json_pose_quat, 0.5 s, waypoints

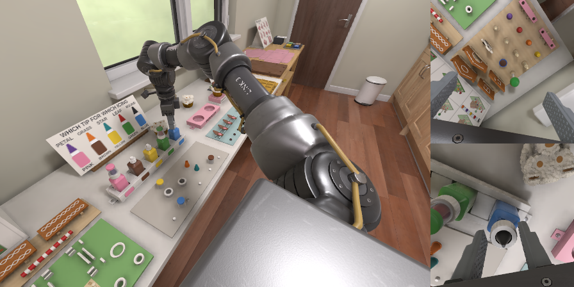R 636 -452 106, 0 0 -100, 72 -69 0, 40. L 421 321 332, 0 0 -100, -72 69 1, 110. Base. Camera 101 -66 552, 45 -59 -67, -79 -61 0
{"right": {"position": [0.636, -0.452, 0.106], "rotation": [0.000, -0.920, -0.393, -0.001], "gripper": 0.040}, "left": {"position": [0.421, 0.321, 0.332], "rotation": [0.002, 0.394, -0.919, -0.002], "gripper": 0.110}, "base": [0.000, 0.000, 0.000]}

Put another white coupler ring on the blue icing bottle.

{"right": {"rotation": [0.000, -0.928, -0.372, 0.000], "gripper": 0.025}}
